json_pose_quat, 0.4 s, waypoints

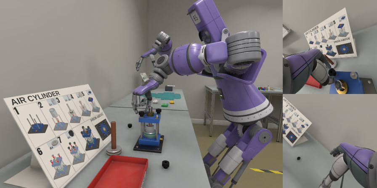R 496 -80 340, 0 0 -100, 100 0 0, 96, tips 15 -12 123, 21 106 124, 4 106 125, -13 107 122. L 520 313 166, 0 -1 -100, -93 -38 1, 17, tips 15 -24 124, 15 -69 126, 6 -43 74, -10 -40 66. Base. Camera 505 1025 350, 2 -99 -16, -100 -2 0
{"right": {"position": [0.496, -0.080, 0.340], "rotation": [0.001, 0.707, 0.707, 0.000], "gripper": 0.096, "thumb": [0.015, -0.012, 0.123], "index": [0.021, 0.106, 0.124], "middle": [0.004, 0.106, 0.125], "ring": [-0.013, 0.107, 0.122]}, "left": {"position": [0.520, 0.313, 0.166], "rotation": [0.005, 0.830, -0.557, 0.001], "gripper": 0.017, "thumb": [0.015, -0.024, 0.124], "index": [0.015, -0.069, 0.126], "middle": [0.006, -0.043, 0.074], "ring": [-0.010, -0.040, 0.066]}, "base": [0.000, 0.000, 0.000]}

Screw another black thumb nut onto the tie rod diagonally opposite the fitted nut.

{"right": {"position": [0.496, -0.081, 0.338]}, "left": {"position": [0.521, 0.313, 0.165], "rotation": [0.001, 0.993, -0.120, 0.001], "thumb": [0.014, -0.025, 0.124]}}
